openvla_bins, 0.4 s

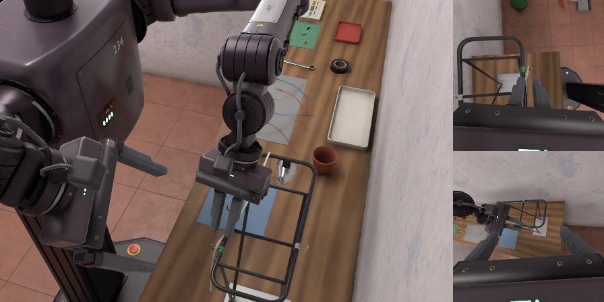R -94 79 553, 65 34 68, -7 92 -39, 110. L -7 126 765, -20 91 37, -90 -32 30, 16. Camera 948, 0 -69 -73

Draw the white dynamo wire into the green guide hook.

128 128 128 128 128 128 255 136 93 109 116 118 126 93
